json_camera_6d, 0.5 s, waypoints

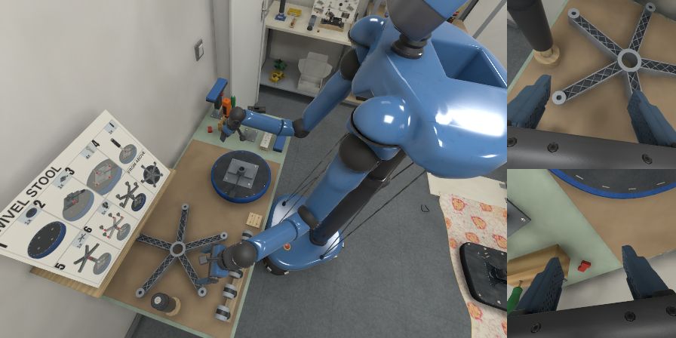R -141 -185 1279, -30 28 91, -65 65 -41, 72. L -183 350 846, -70 41 59, 1 -82 57, 94. Base. Camera 1129, 7 -57 -82
{"right": {"position": [-0.141, -0.185, 1.279], "rotation": [0.703, 0.712, 0.012, -0.647, 0.645, -0.406], "gripper": 0.072}, "left": {"position": [-0.183, 0.350, 0.846], "rotation": [-0.719, -0.401, -0.568, 0.007, -0.821, 0.570], "gripper": 0.094}, "base": [0.000, 0.000, 0.000]}

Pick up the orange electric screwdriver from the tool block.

{"right": {"position": [-0.173, -0.289, 1.306], "rotation": [0.150, 0.988, -0.033, -0.975, 0.142, -0.174], "gripper": 0.072}, "left": {"position": [-0.182, 0.350, 0.845], "rotation": [-0.719, -0.401, -0.568, 0.007, -0.821, 0.571], "gripper": 0.094}, "base": [0.000, 0.000, 0.000]}
